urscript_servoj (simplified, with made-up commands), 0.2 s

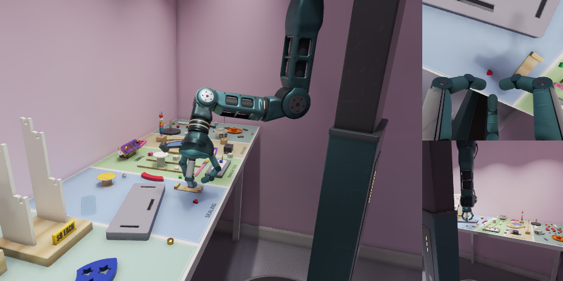R joints -43 -6 104 36 -81 113, 249 244 58, 1 -1 -100, 33 -94 1, 26, tips 0 -22 136, 19 11 136, -19 11 136. Torso joints 797. Base. Camera -215 845 428, 54 -79 -30, -82 -58 3
servoj([-0.7544, -0.1102, 1.8179, 0.6269, -1.4190, 1.9792])
rq_move(210)
set_thumb([0.000, -0.022, 0.136])
set_index([0.019, 0.011, 0.136])
set_middle([-0.019, 0.011, 0.136])
set_torso([0.797])
set_base([0.000, 0.000, 0.0000])

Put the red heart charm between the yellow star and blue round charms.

servoj([-0.7709, -0.0869, 1.7504, 0.6579, -1.4297, 1.8890])
set_base([0.000, 0.000, 0.0002])
